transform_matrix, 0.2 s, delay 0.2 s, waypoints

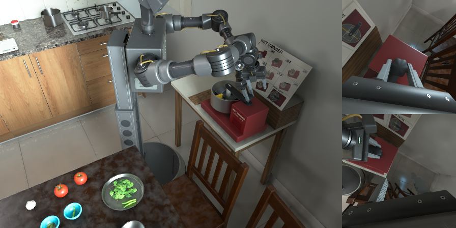R 627 -179 424, 37 8 -93, 89 -32 33, 63. L 633 -61 263, 42 -35 -84, -64 -77 1, 40. Base. Camera 239 -1383 1314, -4 74 -67, 100 5 -1
right matrix: 0.272 0.889 0.369 0.627 0.944 -0.321 0.077 -0.179 0.187 0.327 -0.926 0.424; gripper: 0.063
left matrix: 0.644 -0.641 0.417 0.633 -0.535 -0.767 -0.354 -0.061 0.547 0.005 -0.837 0.263; gripper: 0.040
base: 0.000 0.000 0.000

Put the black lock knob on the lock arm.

right matrix: 0.283 0.887 0.366 0.627 0.939 -0.333 0.082 -0.179 0.194 0.321 -0.927 0.424
left matrix: 0.639 -0.648 0.415 0.633 -0.540 -0.761 -0.358 -0.061 0.548 0.005 -0.836 0.256; gripper: 0.030
